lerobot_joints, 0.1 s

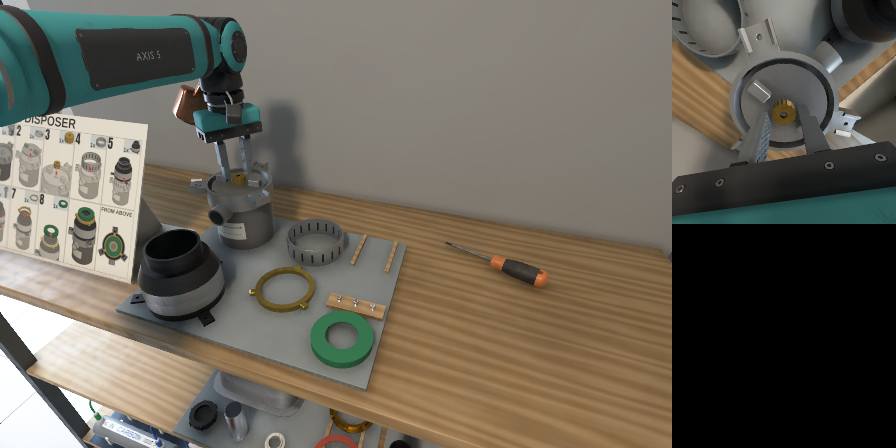R joints -1 15 78 0 87 -53, 817 11 169, 0 0 -100, -80 59 0, 34. Base. Camera 257 -358 461, 80 23 -55, 28 -96 0
{"j1.pos": -0.9, "j2.pos": 15.5, "j3.pos": 77.6, "j4.pos": -0.1, "j5.pos": 86.5, "j6.pos": -52.7, "grip.pos": 31, "forward.pos": 0.0, "left.pos": 0.0, "turn_left.pos": 0.0}

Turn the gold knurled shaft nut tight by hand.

{"j1.pos": -0.8, "j2.pos": 15.5, "j3.pos": 78.6, "j4.pos": 0.0, "j5.pos": 85.5, "j6.pos": -75.8, "grip.pos": 31, "forward.pos": 0.0, "left.pos": 0.0, "turn_left.pos": 0.0}
